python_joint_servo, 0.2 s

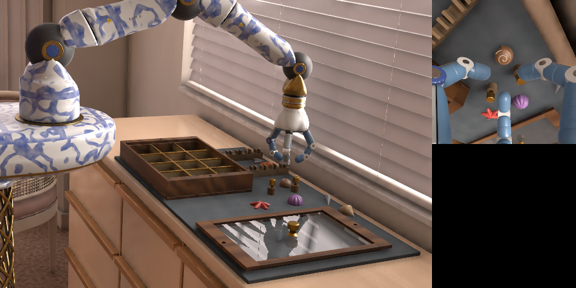R joints 7 63 -16 62 17 57 46, 640 -163 75, -1 -1 -100, 35 -94 1, 38, tips 0 -27 133, 23 14 133, -23 14 133. Torso joints 539. Base. Camera -344 -1636 614, 45 85 -27, 89 -44 7
arm.servo_j([0.129, 1.101, -0.283, 1.080, 0.289, 1.001, 0.799])
arm.gripper.move(0.038)
arm.move_thumb(0.000, -0.027, 0.133)
arm.move_index(0.023, 0.014, 0.133)
arm.move_middle(-0.023, 0.014, 0.133)
torso.move(0.539)
base.move(0.000, 0.000, 0.000)

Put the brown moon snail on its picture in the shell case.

arm.servo_j([0.135, 1.124, -0.272, 1.067, 0.288, 0.989, 0.775])
arm.move_index(0.024, 0.014, 0.133)
arm.move_middle(-0.024, 0.014, 0.133)
